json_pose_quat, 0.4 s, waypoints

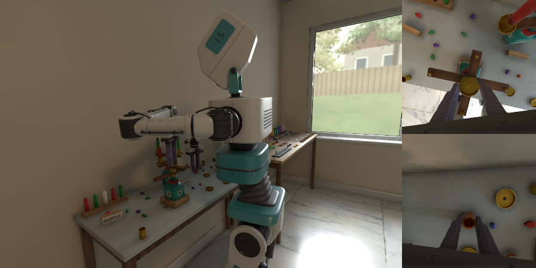R 517 -387 30, 0 1 -100, -39 -92 -1, 31. L 398 45 219, 1 0 -100, 19 -98 0, 47. Base. Camera -227 881 528, 47 -87 -16, -88 -47 -4
{"right": {"position": [0.517, -0.387, 0.030], "rotation": [0.003, -0.980, 0.199, -0.001], "gripper": 0.031}, "left": {"position": [0.398, 0.045, 0.219], "rotation": [0.002, 0.996, 0.094, 0.004], "gripper": 0.047}, "base": [0.000, 0.000, 0.000]}

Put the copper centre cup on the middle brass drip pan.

{"right": {"position": [0.517, -0.387, 0.029], "rotation": [0.003, -0.980, 0.199, 0.000], "gripper": 0.000}, "left": {"position": [0.398, 0.045, 0.218], "rotation": [0.001, 0.996, 0.094, 0.002], "gripper": 0.062}}
